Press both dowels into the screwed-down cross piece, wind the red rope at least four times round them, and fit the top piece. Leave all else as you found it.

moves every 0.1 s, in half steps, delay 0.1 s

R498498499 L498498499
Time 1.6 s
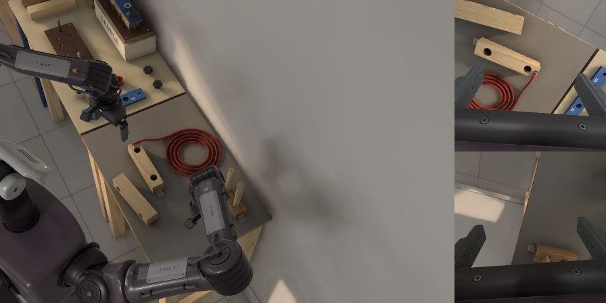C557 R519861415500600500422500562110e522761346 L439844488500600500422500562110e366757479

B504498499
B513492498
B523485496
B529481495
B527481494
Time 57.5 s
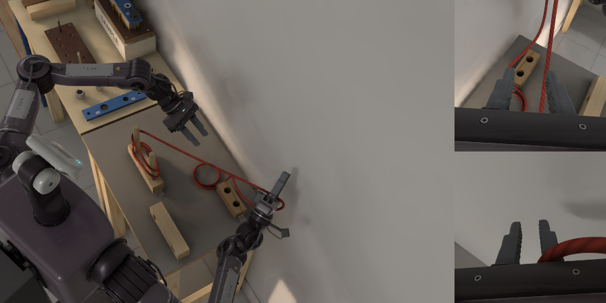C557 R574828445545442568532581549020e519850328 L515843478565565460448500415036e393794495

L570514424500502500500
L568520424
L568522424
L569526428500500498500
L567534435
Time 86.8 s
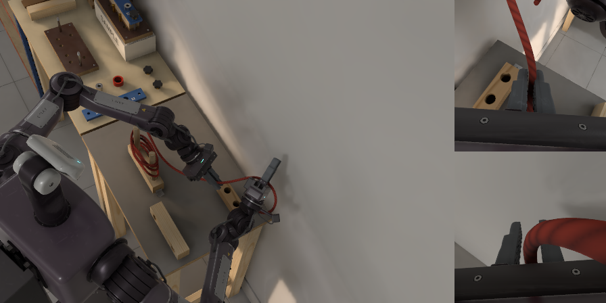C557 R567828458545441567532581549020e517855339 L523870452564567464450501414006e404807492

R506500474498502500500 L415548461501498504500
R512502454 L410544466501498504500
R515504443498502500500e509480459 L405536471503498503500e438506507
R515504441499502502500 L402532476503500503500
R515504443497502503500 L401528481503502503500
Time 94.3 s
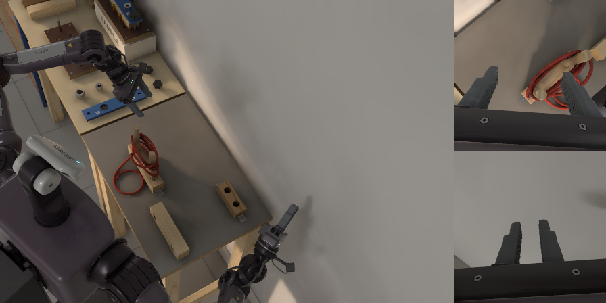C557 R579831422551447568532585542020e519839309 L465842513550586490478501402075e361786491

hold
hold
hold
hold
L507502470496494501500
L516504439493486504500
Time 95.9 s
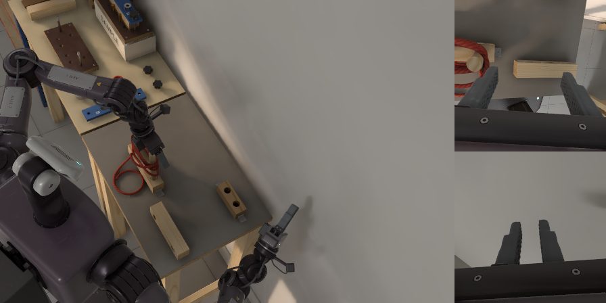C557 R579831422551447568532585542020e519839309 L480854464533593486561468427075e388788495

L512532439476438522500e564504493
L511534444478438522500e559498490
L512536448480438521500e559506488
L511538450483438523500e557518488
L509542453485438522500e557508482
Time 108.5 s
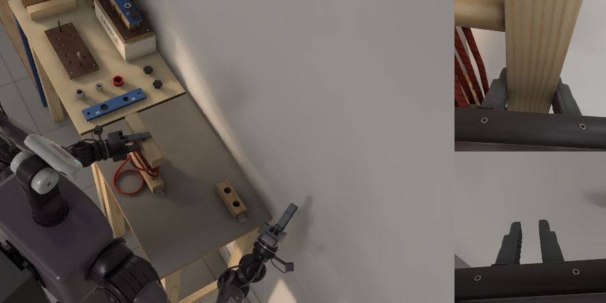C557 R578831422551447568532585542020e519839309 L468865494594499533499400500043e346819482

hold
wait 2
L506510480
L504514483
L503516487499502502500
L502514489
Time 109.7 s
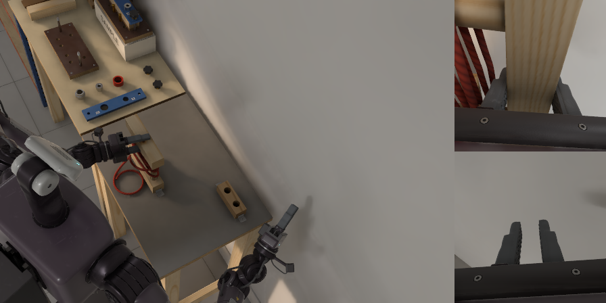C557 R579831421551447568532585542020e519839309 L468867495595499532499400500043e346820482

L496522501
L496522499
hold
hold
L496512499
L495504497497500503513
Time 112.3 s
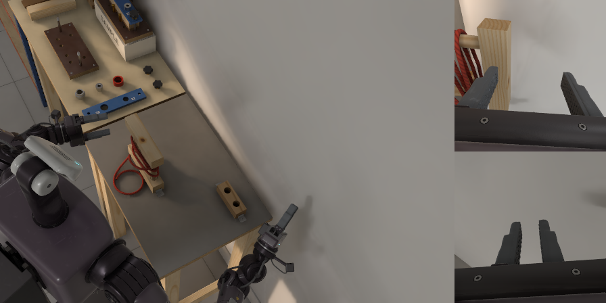C557 R579831422551447568532585542020e519839310 L435852499595500532500400501075e323794464

hold
hold
hold
hold
hold
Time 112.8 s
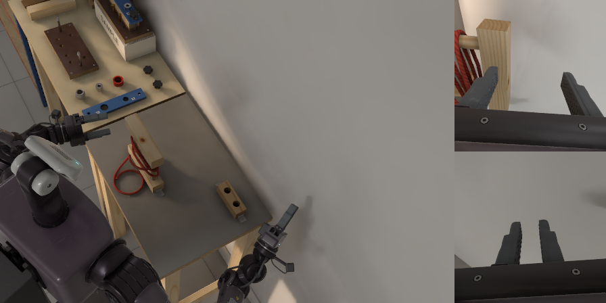C557 R579831422551447568532585542020e519839310 L435852499595500532500400501075e323794464

hold
hold
hold
hold
hold
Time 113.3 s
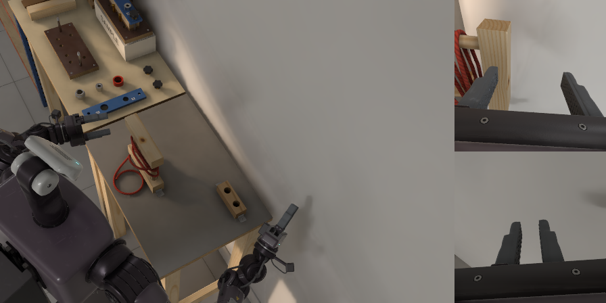C557 R579831422551447568532585542020e519839310 L435852499595500532500400501075e323794464

done
